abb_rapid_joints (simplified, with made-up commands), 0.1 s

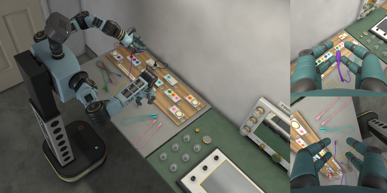R joints 44 123 -32 116 -55 90 31, 310 -440 303, 5 13 -99, -92 40 0, 31, tips 19 -24 131, 19 24 131, -19 24 131, -19 -24 131. L joints 102 -4 -67 88 57 -77 142, 469 -213 439, 63 -54 -56, -65 -76 0, 21, tips 19 19 131, 19 -18 131, -19 -12 129, -19 11 129. Torso joints 686. Base. Camera -333 -1087 1500, 44 44 -79, 77 -64 7
T_ROB_R: MoveAbsJ [44.4,122.6,-32.1,116.3,-55.5,90.4,30.6], v10, fine, tool0;
T_ROB_R: g_MoveTo 31.3;
T_ROB_R: Set_thumb [18.5,-23.6,130.7];
T_ROB_R: Set_index [18.6,23.9,131.0];
T_ROB_R: Set_middle [-18.6,23.7,130.9];
T_ROB_R: Set_ring [-18.6,-24.0,130.6];
T_ROB_L: MoveAbsJ [102.0,-4.3,-66.7,87.7,56.9,-77.3,141.9], v10, fine, tool0;
T_ROB_L: g_MoveTo 21.4;
T_ROB_L: Set_thumb [18.5,19.1,131.2];
T_ROB_L: Set_index [18.6,-18.5,131.2];
T_ROB_L: Set_middle [-18.6,-11.6,129.3];
T_ROB_L: Set_ring [-18.6,11.1,129.3];
Set_torso [686.0];
Set_base [0.0,0.0,0.0];

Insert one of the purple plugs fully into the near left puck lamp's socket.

T_ROB_R: MoveAbsJ [44.5,122.7,-32.3,116.3,-55.5,90.3,30.5], v10, fine, tool0;
T_ROB_R: g_MoveTo 31.4;
T_ROB_R: Set_thumb [18.5,-23.6,130.6];
T_ROB_R: Set_index [18.6,24.4,130.9];
T_ROB_R: Set_middle [-18.6,24.0,130.4];
T_ROB_R: Set_ring [-18.6,-24.1,130.6];
T_ROB_L: MoveAbsJ [97.5,4.1,-66.2,96.7,61.2,-81.4,140.4], v400, fine, tool0;
T_ROB_L: g_MoveTo 21.5;
T_ROB_L: Set_thumb [18.5,19.2,131.2];
T_ROB_L: Set_index [18.6,-18.8,131.3];
T_ROB_L: Set_middle [-18.6,4.9,121.5];
T_ROB_L: Set_ring [-18.6,-5.4,121.5];
Set_base [0.0,-0.1,0.0];
